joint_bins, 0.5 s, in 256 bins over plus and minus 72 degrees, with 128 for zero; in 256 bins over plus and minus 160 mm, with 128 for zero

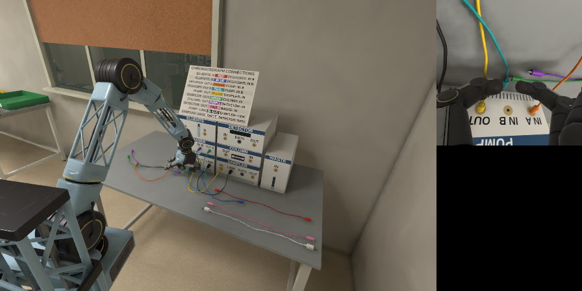R joints 9 31 -11 113 46 23 -147, 732 -156 45, 37 9 -92, 0 100 9, 19, tips 0 -22 158, 30 124 157, 0 20 160, -30 123 159. Torso joints 395. Base. Camera -340 -492 774, 88 13 -45, 16 -99 4

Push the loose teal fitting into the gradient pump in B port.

133 135 135 127 132 122 123 34 128 128 128 128 128 128 128 128 128 128 128 128 128 128 128 128
